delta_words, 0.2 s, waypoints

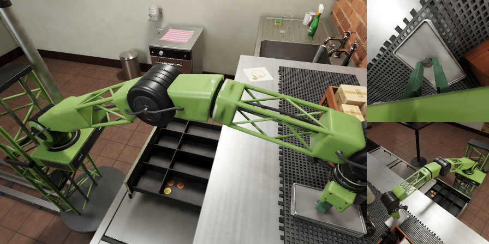R 349 568 234, 0 100 -1, 70 0 72, 23. Base. Camera 1677, -3 71 70, 100 4 0

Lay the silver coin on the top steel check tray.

R down 4 close 8 B500500500
